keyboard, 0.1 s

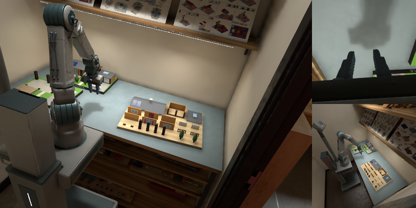R -277 718 1136, 4 99 16, -97 1 23, 33. Base. Camera 854, 8 55 83, 99 -15 0

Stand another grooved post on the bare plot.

> d21 f2 s11 k1
